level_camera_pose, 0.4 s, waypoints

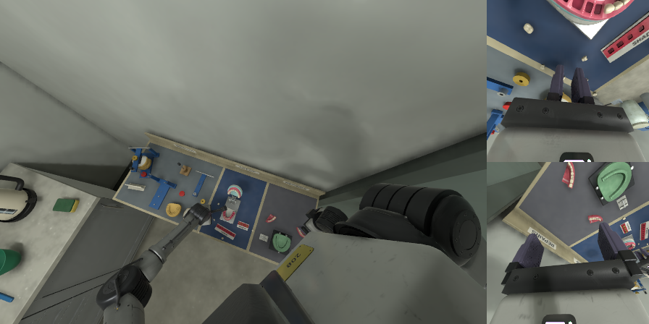R 289 739 7, 0 100 0, -76 0 -65, 94. L -188 924 39, 4 100 0, 10 0 -99, 17. Base. Camera 961, 0 94 35, 100 0 0
R572685252500600500424500435094 L453731260504600500510500401017 B500500500

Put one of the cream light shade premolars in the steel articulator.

L451733260506600500501500400017
